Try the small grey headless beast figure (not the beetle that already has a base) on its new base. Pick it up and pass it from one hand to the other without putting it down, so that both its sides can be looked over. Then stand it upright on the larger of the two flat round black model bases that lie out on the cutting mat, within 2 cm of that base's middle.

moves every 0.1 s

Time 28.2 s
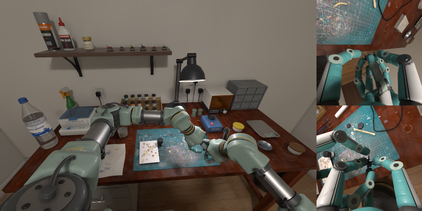C532 R556629352491579560553555436021t500482646i516509646m483510646e589602255 L554629354561579497550465579041t500528646i525486646m476486647e447579354

L507503495t500500501i499500500m501501499
Lt500498499i497502499m503502499
L501499498500500500500t500499501i499501501m499500501
Lt500498500i498501500m502501500
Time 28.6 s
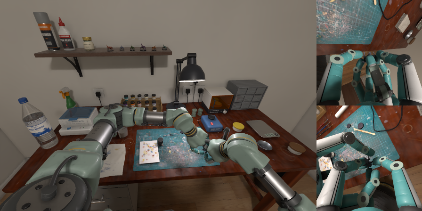C532 R556629352491579560553555436021t500482646i516509646m483510646e590602255 L556630354560580497550465580036t500527646i522487646m478487645e450579354

Li499500501m500500501
Lt500496501i497502501m503502501
Lt500496501
Lt500495500i496503500m504502500
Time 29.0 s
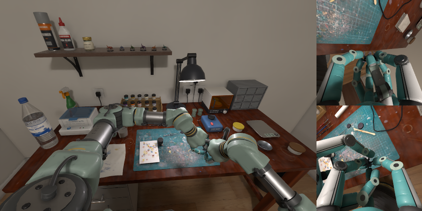C532 R556629352491579560553555436021t500482646i516509646m483510646e590602255 L556630353560580497550465580031t500524647i520488647m480488647e450579354

Lt500494500i495503500m505503500
Lt500498500i495503500m505503500
Li499500500m504503500
Lt500500499m505503500
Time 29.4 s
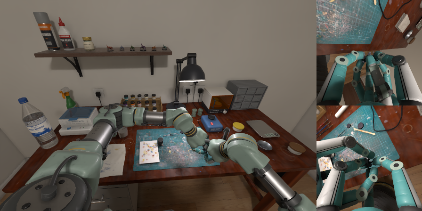C532 R556629352491579560553555436021t500482646i516509646m483510646e590602255 L555630353560580497550465580024t500522648i517490648m484491647e450579354

Lm505503500
Lm505503500
Lm505503499
Lt500497499i497502499m502501499
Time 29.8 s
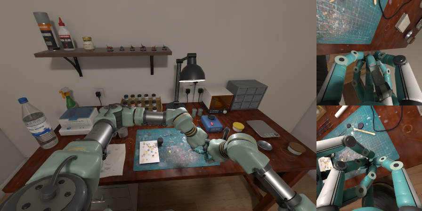C532 R556629352491579560553555436021t500482646i516509646m483510646e590602255 L555630353560580497550465580021t500522647i518490647m489494647e450579354

Lt500495498i494504497m504502497
hold
Li495503498
hold
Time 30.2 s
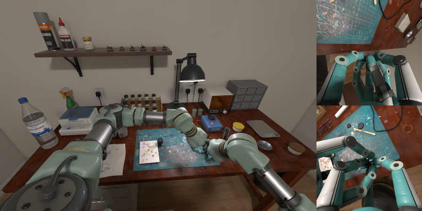C532 R556629352491579560553555436021t500482646i516509646m483510646e590602255 L556630353560580497550465580019t500521647i517491646m490494646e450579354

hold
hold
Rt500501500i498500500m502499500
Rt500501500i499500500m501500500
Rt500498500i501501500m499501500
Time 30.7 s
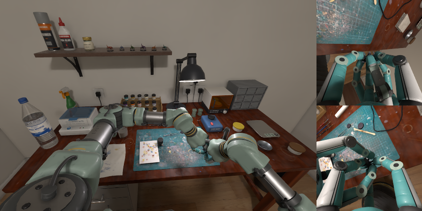C532 R556629352491579560554555436022t500482646i517509647m483510646e590602255 L556630353560580497550465580019t500521647i517490647m490494646e450579354

Rt500497500i502502500m498501500
Rt500496500i504502500m496502500
Rt500491500i507505500m493504500
Rt500488500i509506500m493504500
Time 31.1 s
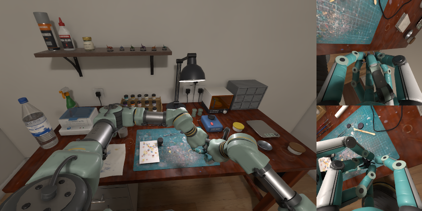C532 R556629352491579560553555436032t500476647i521511647m479512646e590602255 L555630353560580497550465580017t500520646i516491646m490495646e450579354

hold
Rt500496500i504502500m497502500
Rt500501500
R500498498500499501500t500501500
R499498497501497503500t500501500
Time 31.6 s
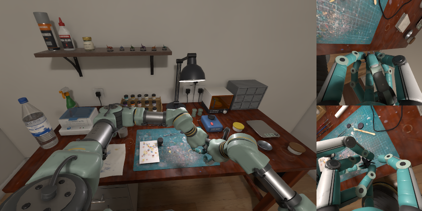C532 R556629352491579560553555436046t500469647i527515647m474515646e590602255 L555630353560580497550465580017t500519646i516491646m490495646e450579354

R500498495502494506500
R500498493504492508500
R502496491504491509500
R504495491504492508500
